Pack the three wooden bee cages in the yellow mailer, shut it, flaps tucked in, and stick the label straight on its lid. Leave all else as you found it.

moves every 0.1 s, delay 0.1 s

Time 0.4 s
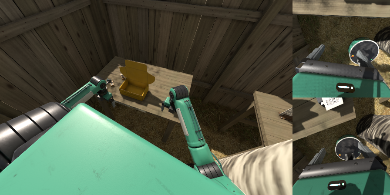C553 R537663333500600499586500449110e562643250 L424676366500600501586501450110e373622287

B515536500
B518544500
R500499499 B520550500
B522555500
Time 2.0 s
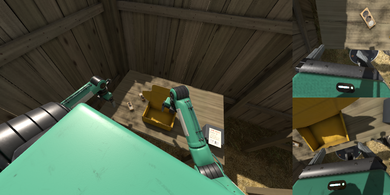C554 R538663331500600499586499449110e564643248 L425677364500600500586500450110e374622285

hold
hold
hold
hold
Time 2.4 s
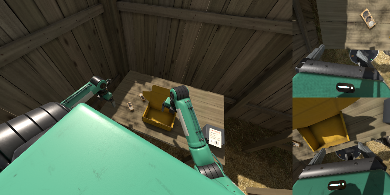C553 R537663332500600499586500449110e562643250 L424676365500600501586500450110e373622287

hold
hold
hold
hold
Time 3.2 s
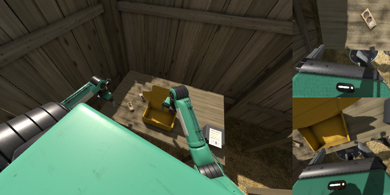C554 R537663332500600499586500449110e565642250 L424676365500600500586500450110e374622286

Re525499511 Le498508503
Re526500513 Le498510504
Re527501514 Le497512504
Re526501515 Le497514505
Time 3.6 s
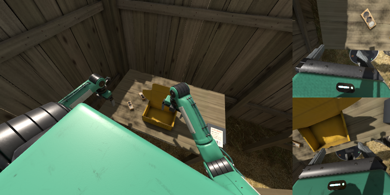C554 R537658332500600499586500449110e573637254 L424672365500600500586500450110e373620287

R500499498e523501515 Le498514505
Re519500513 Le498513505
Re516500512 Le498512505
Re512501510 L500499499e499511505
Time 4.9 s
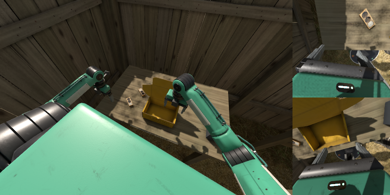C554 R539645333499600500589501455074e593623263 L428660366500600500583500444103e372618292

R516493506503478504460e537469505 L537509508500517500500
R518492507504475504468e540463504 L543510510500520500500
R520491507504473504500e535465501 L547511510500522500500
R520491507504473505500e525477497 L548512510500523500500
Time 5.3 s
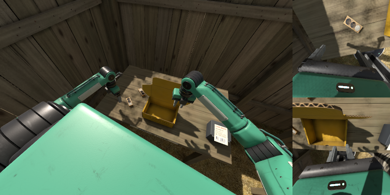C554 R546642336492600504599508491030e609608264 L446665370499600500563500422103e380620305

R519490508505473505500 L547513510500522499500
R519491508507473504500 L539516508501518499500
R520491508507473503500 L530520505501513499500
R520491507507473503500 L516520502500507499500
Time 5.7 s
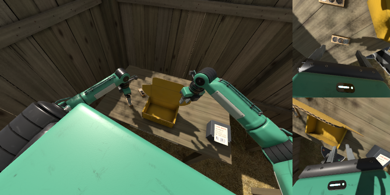C554 R555638340483598508593513533030e616603261 L463673375500600500539500408103e393625313

R520490508508473503500 L505516500
R520490508509473503500 L500509498
R519491507509473503500
R520492508509473503500e506499494
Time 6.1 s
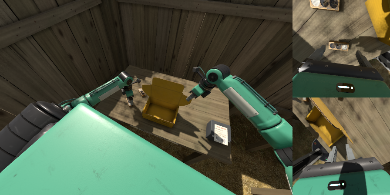C554 R562635344476596511575511565030e620600259 L464678375500600500537499407103e394627313

R521492509510474503500
R518498508510476502500
R514503508509479501500
R504510505505487501500
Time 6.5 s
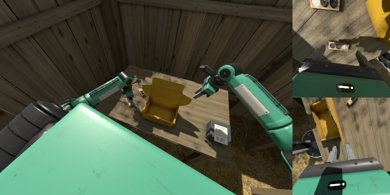C554 R571634348466593514541501591030e623599256 L464678375500600500537500407103e394627313

R497514502
R496510500
R498503499501500500500
hold
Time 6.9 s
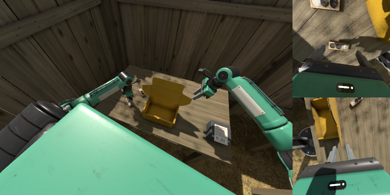C554 R570638349465593514537500593030e622601256 L464678375500600500537500407103e394627313

hold
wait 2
L500498499
R501498498 L501498498
L501498498
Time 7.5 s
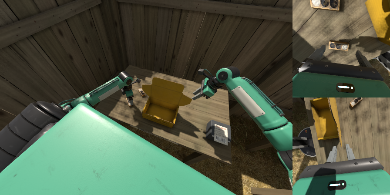C554 R570638349465593514537500593030e622601255 L464677375500600500537500407103e394627313

hold
R500499498
hold
L498503500
L495511503501498501500
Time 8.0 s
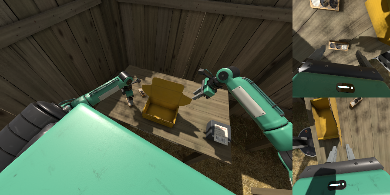C554 R570638349465593514537500593030e622601255 L464678375500600500537500407103e394627313

L494517504
L496520502500499500500
L497520500500499500500
L499518499
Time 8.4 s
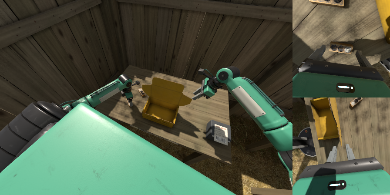C554 R570638349465593514537500593030e622601255 L462687377500600500540500408103e395628311

L501513498
L501505498
L500500499
hold
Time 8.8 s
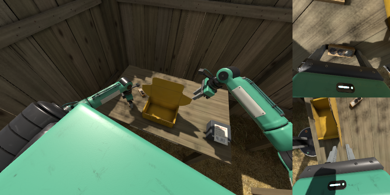C554 R570638349465593514537500593030e622601255 L462691376499600500540500408103e396629311

hold
L500498499500500500472
hold
hold
hold
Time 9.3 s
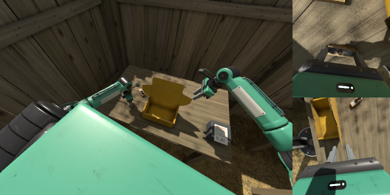C554 R570638349465593514537500593030e622601255 L462690377499600500540500408081e396629311

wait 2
L501489499
L501478498
L504466492501504500500
L509460484501509499500
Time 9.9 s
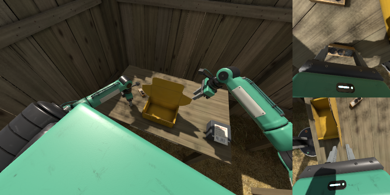C554 R570638349465593514537500593030e622601255 L462686376499600500540500408081e395628311

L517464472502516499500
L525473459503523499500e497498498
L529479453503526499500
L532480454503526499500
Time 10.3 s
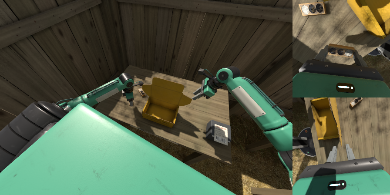C554 R570638349465593514537500593030e623601255 L469671365501600504517504402081e391625312

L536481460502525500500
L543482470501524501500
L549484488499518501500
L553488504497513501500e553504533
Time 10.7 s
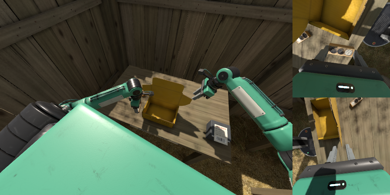C554 R570638349465593514537500593030e623601256 L488663348503600507475507403075e403629318

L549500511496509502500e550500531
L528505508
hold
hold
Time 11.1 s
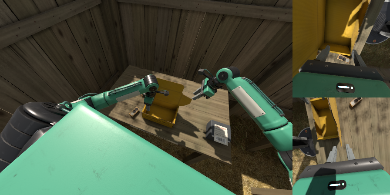C554 R570638349465593514537500593030e622601255 L504662351501600502465502406075e415628326

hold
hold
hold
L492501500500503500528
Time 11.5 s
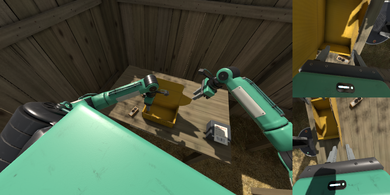C554 R570638349465593514537500593030e622601255 L504662351501600502465503406075e415629326

L482503500500506500500
R499498498 L470506500499509500500
L462509501498512500500
L455511502499514500500
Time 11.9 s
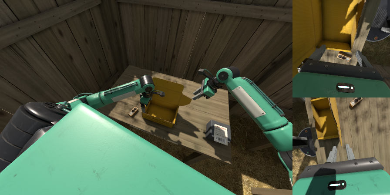C554 R570638349465593514537500593030e622601255 L494664351501600501455501411103e403624324

L453512503499514501500
L459516502499511501500
L470520501500508501500
L484520500
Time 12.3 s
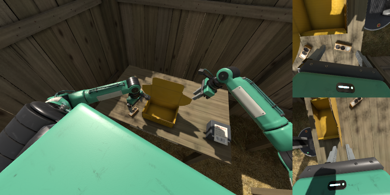C554 R570638349465593514537500593030e623601255 L477670353501600499440500420103e389616321

L495517500
L500509499
hold
hold
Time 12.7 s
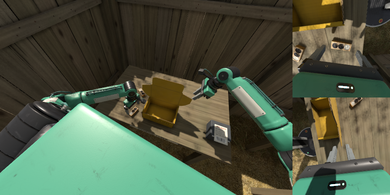C554 R570638349465593514537500593030e622601255 L473678353500600500438500422103e386615319

L499508500
L498517501
L498521500
L499521500
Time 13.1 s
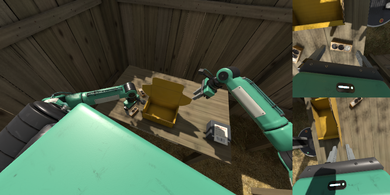C554 R570638349465593514537500593030e622601255 L473682354500600500438499422103e387616319

L500520499
L500516498
L500509498
L500502499
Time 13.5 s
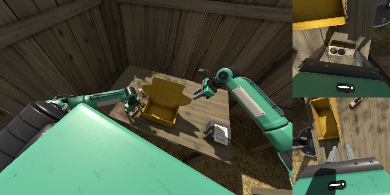C554 R570638349465593514537500593030e622601255 L472691354500600500438499422103e388619317

hold
hold
L501498499501500500472
hold
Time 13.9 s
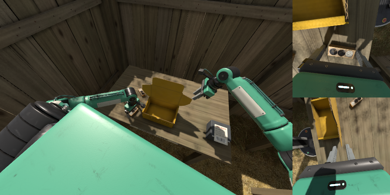C554 R570638349465593514537500593030e622601255 L472691354500600500438500422103e388619317

L500499498
hold
hold
hold
L500490499
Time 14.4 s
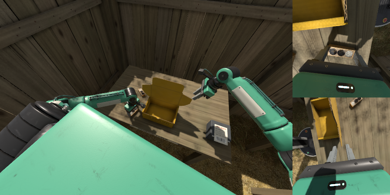C554 R570638349465593514537500593030e622601255 L472691354500600500438500422081e388619317

L500479499
L502466498500499500500
L507457494500497499500e499494505
L516456485502492499500
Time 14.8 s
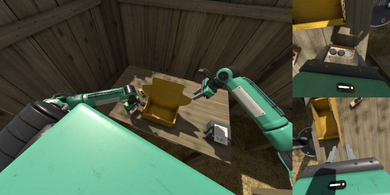C554 R570638349465593514537500593030e622601255 L473683354500600501438500421081e387616318

L526460477503486499500
L537466480502486499500
L544472490501488499500
L549481503499491500500
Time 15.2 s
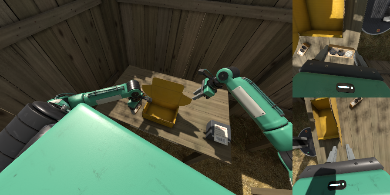C554 R570638349465593514537500593030e623601256 L483666346502600504452504412081e393620320

L550491513497495501500e555512523
L546507517497498501500e548503523
L538524515498498500500e538505512
L523540508
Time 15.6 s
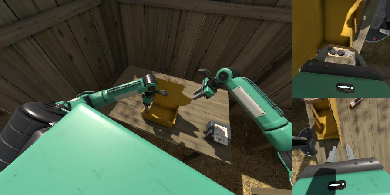C554 R570638349465593514537500593030e622601255 L504662351500600500461501408081e415626329

L509549502
L501547500
L498539499500500500500
L498528499
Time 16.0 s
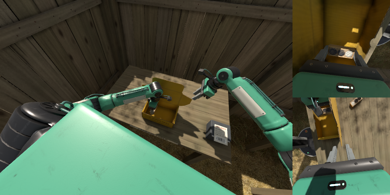C554 R570638349465593514537500593030e622601255 L511683353500600499462500407081e422631325

L499519499
L500509498
hold
hold
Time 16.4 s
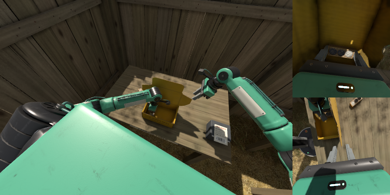C554 R570638349465593514537500593030e622601255 L511691353500600500462500407081e422632324

hold
L500499500500500500511
hold
hold
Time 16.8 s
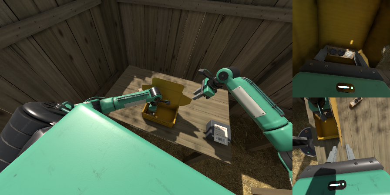C554 R570638349465593514537500593030e622601255 L511691353500600499462500407092e422632324

hold
L500497499
L500489499
L499481499
L499473499
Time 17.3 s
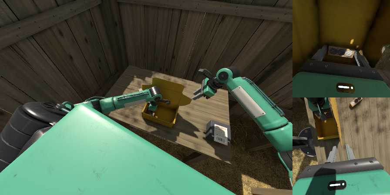C554 R570638349465593514537500593030e622601255 L511689353500600500462500407092e422632324

L498467499
L490461500501501499500
L478457502501502497500
L462467504501503496500
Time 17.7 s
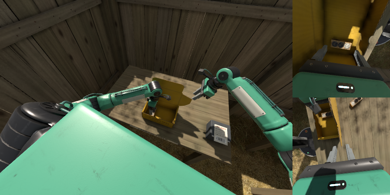C554 R570638349465593514537500593030e622601255 L507672354502600501461501408092e415626328

L449480506501503495500
L444491512501505494500
L447496520500508494500
L459499533498513495500
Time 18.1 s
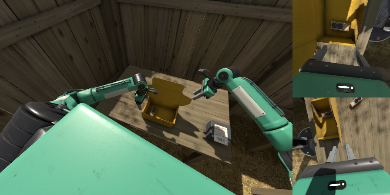C554 R570638349465593514537500593030e623601255 L486665359510599502455506411092e391613325

L473501546496516496500
L488503553495519497500
L501504556495521498500
L512506554495522499500
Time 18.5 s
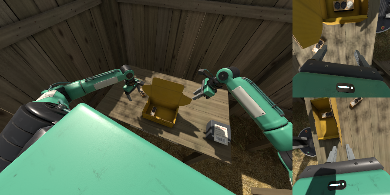C554 R570638349465593514537500593030e623601255 L476666380515598492434504425092e394609331

L520509551495522499500
L524514545496521499500
L523517537497519499500
L516519519498512499500
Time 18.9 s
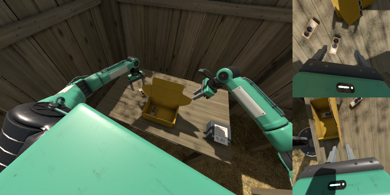C554 R570638349465593514537500593030e622601255 L484671401513597479413501450092e419610343

L508518503
L502511496
hold
L501500498
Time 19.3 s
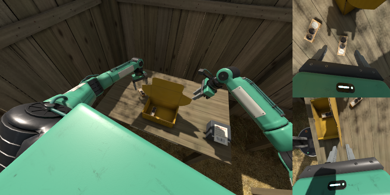C554 R570638349465593514537500593030e622601255 L487677404512596476410500456092e423612343

hold
hold
hold
L500498498500500500460
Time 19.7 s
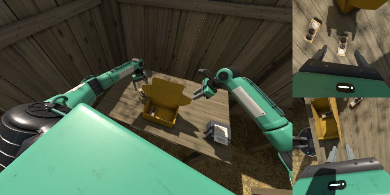C554 R570638349465593514537500593030e622601255 L487678404512597477410500456092e423612343

hold
hold
hold
hold
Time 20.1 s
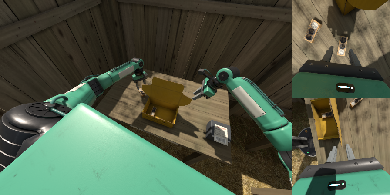C554 R570638349465593514537500593030e622601255 L487678404512596477410500456052e423612343

hold
L500503498
L499511496500499501500
L499517495
L501520494
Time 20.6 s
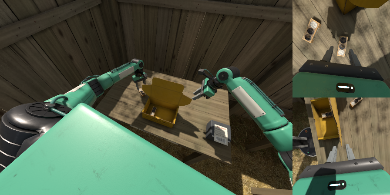C554 R570638349465593514537500593030e622601255 L487680404512597477410500456052e424613343

L502519494501499500500
L502517494
L502511495
hold
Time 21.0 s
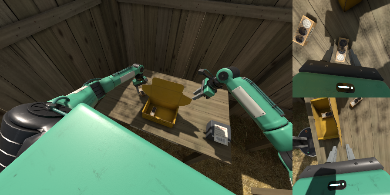C554 R570638349465593514537500593030e622601255 L487689402512597477411500455052e426616341

hold
hold
L500499499500500500473
hold
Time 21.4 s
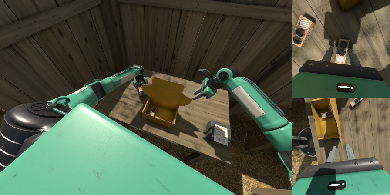C554 R570638349465593514537500593030e622601255 L487690401512597477411500455044e426616341

hold
hold
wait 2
L500489499
L499478498
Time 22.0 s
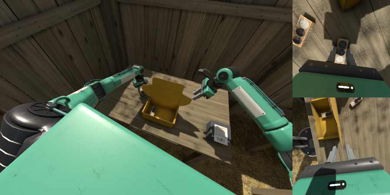C554 R570638349465593514537500593030e622601255 L487690401511597477411500455031e425616341

L495466493500495501500
L490461486501488503500
L484466478501481504500
L479475472501475505500
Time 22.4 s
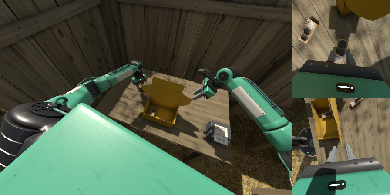C554 R570638349465593514537500593030e622601255 L484676397511597480417498444031e412613338

L478482470501473505500
L481486471501472504500
L488488471502472503500
L495488472502472503500
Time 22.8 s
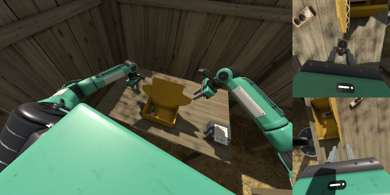C554 R570638349465593514537500593030e623601255 L476669387512598487443496418031e399612332

L503488473501472503500
L510488473501472503500
L517489474502472502500
L523490475502472501500
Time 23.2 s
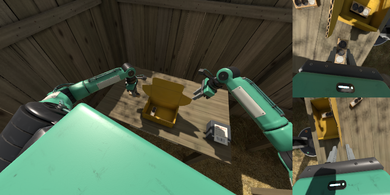C554 R570638349465593514537500593030e623601255 L478664374511599496488497401031e392613326

L528490476502472501500
L531491477502471500500
L533492478502472499500
L535494479502472499500
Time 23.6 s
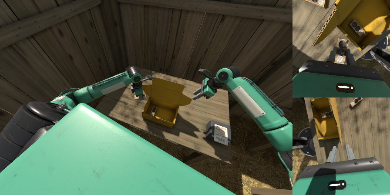C554 R570638349465593514537500593030e622601255 L490660364511599504532500405031e401622324

L537494481503472499500e539528494
L538495482504472498500
L540498483504472497500
L540502484504472496500
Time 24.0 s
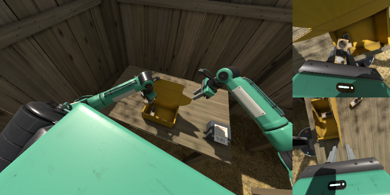C554 R570638349465593514537500593030e622601255 L504658357511599512564503423031e414631322

L539512484504474495500
L536525485504476495500
L525540489503483497500
L512549494501492498500
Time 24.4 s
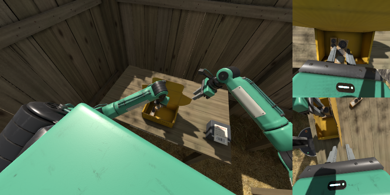C554 R570638349465593514537500593030e622601255 L523666350510597523591501458031e433643311

L503547498
L499540499500499499500
L498529499
L498518499
